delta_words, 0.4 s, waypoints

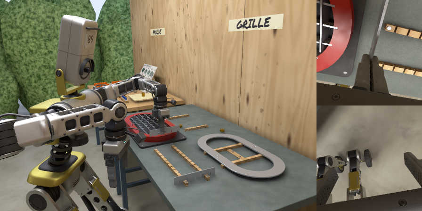R -139 413 703, 0 100 0, -18 0 -98, 110. L 1 467 1213, 0 100 0, 38 0 -93, 2. Base. Camera 569, -1 27 96, 100 4 0

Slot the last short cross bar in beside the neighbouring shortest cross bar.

R right 0 tipaway 0 L left 37 down 10 away 114 tipaway 0 close 2
